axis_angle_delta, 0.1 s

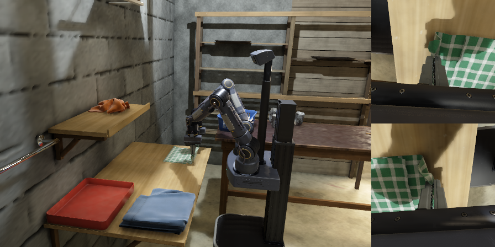R 396 -144 63, -4 0 -100, -100 0 4, 2. L 403 46 63, -4 0 -100, 100 -1 -4, 2. Base. Camera 177 1826 770, 15 -95 -27, -99 -16 2

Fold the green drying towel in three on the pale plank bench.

right position: 1.7 -0.1 1.5; rotation: -0.06 1.00 0.00 1.9; gripper: 0.5
left position: 1.7 -0.1 1.4; rotation: 0.19 0.98 0.00 1.6; gripper: 0.0
base: 0.0 0.0 0.0
